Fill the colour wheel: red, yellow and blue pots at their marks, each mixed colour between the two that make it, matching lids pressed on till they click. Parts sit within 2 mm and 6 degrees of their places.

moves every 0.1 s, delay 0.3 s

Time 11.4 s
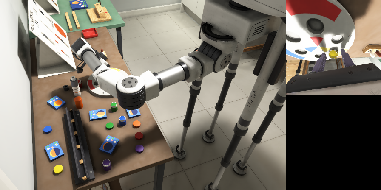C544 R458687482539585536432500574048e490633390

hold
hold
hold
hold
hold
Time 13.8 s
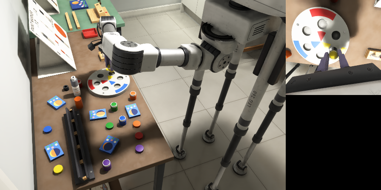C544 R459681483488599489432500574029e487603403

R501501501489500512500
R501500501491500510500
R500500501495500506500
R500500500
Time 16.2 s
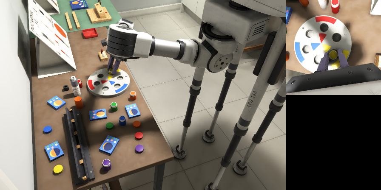C544 R459688483467590470432500574029e482602417

R500502500500500500519
hold
hold
hold
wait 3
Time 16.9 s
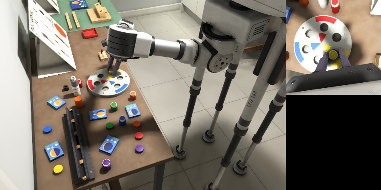C544 R459688483467590470432499574048e482602417

hold
R500488500
R498476498500499499500
R489467494500497499500e506490488
R479466488501495499500e504503481
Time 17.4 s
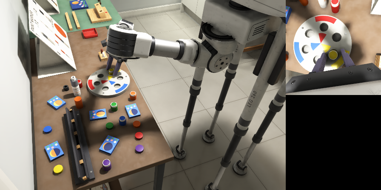C544 R459685483467590470432499574048e483601417

R468476482502493498500e503509480
R460488477502492498500e503507484
R457496476502493499500e502506489
R457499476502493499500
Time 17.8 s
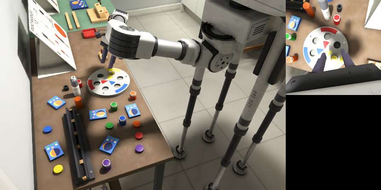C544 R451673478471591470428500569048e485601410

R457502475502493499500
R459504477501493499500
R468507483
R479510489500499500500
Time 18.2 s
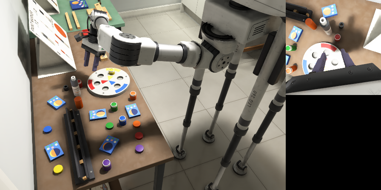C544 R430673466477593470420500559048e485604406

R490507494
hold
hold
R500500501
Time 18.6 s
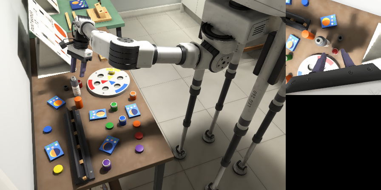C544 R423676462479593469418500557048e484607406

R500502501
R499510500
R499518500
R499525500
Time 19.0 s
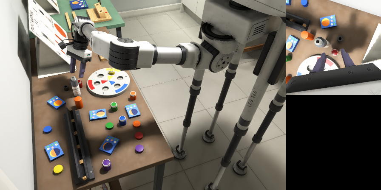C544 R423676462478593469418500558048e484607406

R499526500
R499521500
R500514500
R500507500
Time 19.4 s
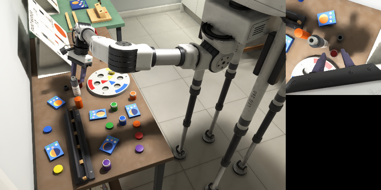C544 R422686462479593469418500558048e483612407

hold
R500500500
R500500500500500500472
hold
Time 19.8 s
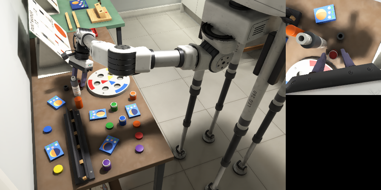C544 R422690462478593469418500558048e482614407

hold
hold
hold
hold
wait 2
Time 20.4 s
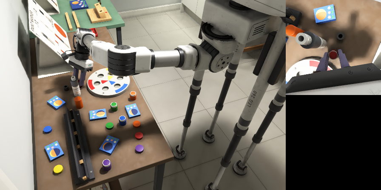C544 R422690462478593469418500558028e482614407

R500488500
R501475500
R507463501
R515460501
R528469502
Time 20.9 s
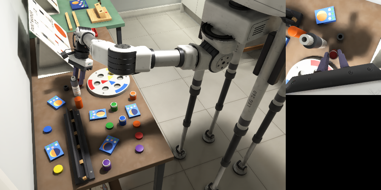C544 R422683462478593469418500558028e483611407

R539484502
R541505502
R536521502
R522528501
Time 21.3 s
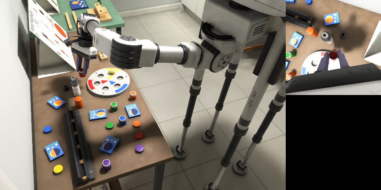C544 R433672463478593469418500558028e487602402

R509524500
R503515500
hold
hold
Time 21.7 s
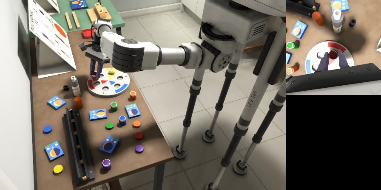C544 R443681463478593469418500557028e487605400

hold
hold
hold
R499499500
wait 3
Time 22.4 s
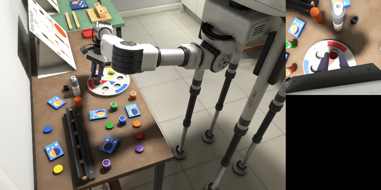C544 R443682464478593469418500558028e487606400

R501504500
R501508499
R500510499
R500510500
R500509501
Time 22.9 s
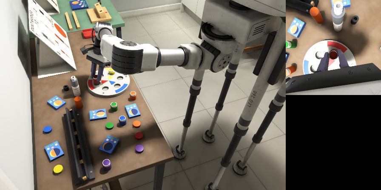C544 R444684463478593469418500558028e487607400

R500509500
R500506500
hold
hold
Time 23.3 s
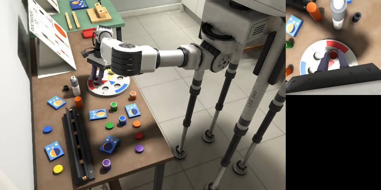C544 R444688463478593469418500558028e486609400

R500502500501500500520
hold
hold
hold
hold
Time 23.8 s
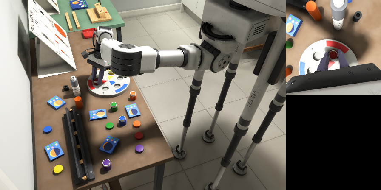C544 R444688463478593470418499557028e486609400

R500500500
hold
hold
hold
